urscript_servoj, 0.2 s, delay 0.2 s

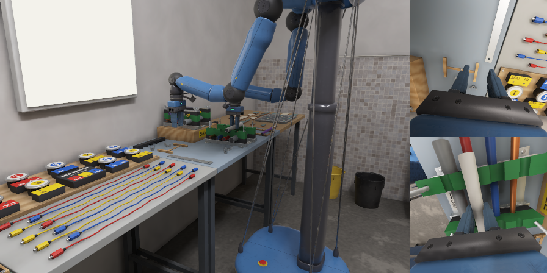R joints -10 -5 104 0 -99 101, 398 -158 95, 0 0 -100, 100 0 0, 24. L joints 0 17 89 0 -106 0, 538 219 160, 0 0 -100, 0 100 0, 42. Torso joints 805. Base. Camera -359 1423 456, 51 -83 -23, -86 -52 -1
servoj([-0.1827, -0.0929, 1.8239, -0.0049, -1.7273, 1.7547]) # right
rq_move(191) # right
servoj([0.0075, 0.2973, 1.5491, 0.0000, -1.8418, -0.0035]) # left
rq_move(141) # left
set_torso([0.805])
set_base([0.000, 0.000, 0.0000])

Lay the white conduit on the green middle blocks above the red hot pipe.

servoj([-0.1778, -0.0959, 1.8037, 0.0018, -1.6989, 1.7509]) # right
rq_move(156) # right
servoj([0.0072, 0.2979, 1.5479, -0.0001, -1.8414, -0.0033]) # left
set_base([0.000, 0.000, -0.0001])
